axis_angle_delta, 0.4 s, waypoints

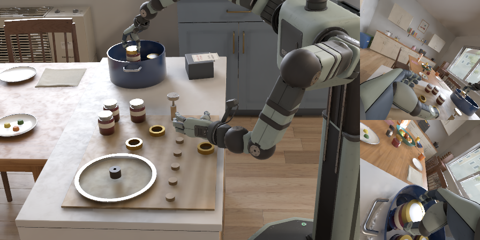R 514 -669 968, -1 -3 -100, 62 -79 2, 50, tips 14 7 104, 20 69 105, 5 69 105, -8 36 46. L 487 112 1052, -16 -98 -14, -99 16 0, 70, tips 13 2 104, 18 -81 105, 3 -81 105, -11 -82 102. Base. Camera 847 1395 1792, -21 -84 -49, -96 27 -5

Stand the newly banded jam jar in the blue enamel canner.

right position: 0.0 0.0 -6.3; rotation: -0.32 0.84 -0.44 0.1; gripper: 3.4; thumb: 0.1 4.0 -1.1; index: -0.1 -2.0 -0.4; middle: 0.0 -1.9 -0.6; ring: 0.0 0.0 0.0
left position: 0.0 0.0 0.0; rotation: -0.82 -0.50 -0.26 0.1; gripper: 7.0; thumb: 0.0 0.0 0.0; index: 0.0 0.0 0.0; middle: 0.0 0.0 0.0
base: 0.0 0.0 0.0
